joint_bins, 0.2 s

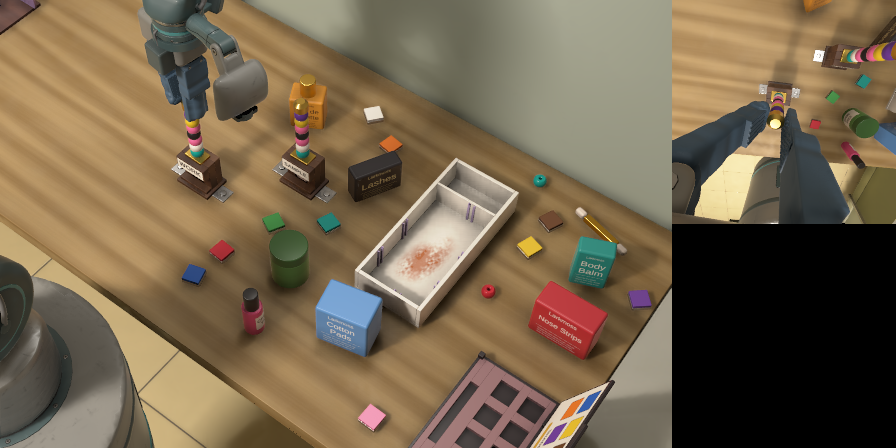R joints -14 18 122 0 40 -160, 453 105 169, 0 0 -100, -10 -100 0, 19. Torso joints 178. Base. Camera -119 -652 1176, 44 39 -81, 66 -75 0

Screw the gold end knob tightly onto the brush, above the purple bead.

126 126 130 126 127 216 45 128 128 128 128
